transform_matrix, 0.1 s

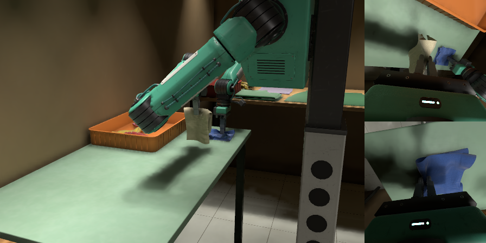R 318 -321 15, 0 5 -100, -5 100 5, 9. L 365 -88 161, 4 -29 -96, 13 -95 29, 10. Base. Camera -103 1239 489, 36 -90 -26, -93 -37 -1
right matrix: -0.999 -0.047 0.005 0.318 -0.046 0.997 0.053 -0.321 -0.007 0.053 -0.999 0.015; gripper: 0.009
left matrix: 0.991 0.125 0.042 0.365 0.132 -0.949 -0.286 -0.088 0.004 0.289 -0.957 0.161; gripper: 0.010
base: 0.000 0.000 0.000

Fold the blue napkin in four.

right matrix: -0.999 -0.047 0.004 0.318 -0.047 0.997 0.054 -0.321 -0.007 0.054 -0.999 0.015; gripper: 0.007
left matrix: 0.993 0.114 0.040 0.389 0.121 -0.939 -0.321 -0.102 0.001 0.324 -0.946 0.195; gripper: 0.007
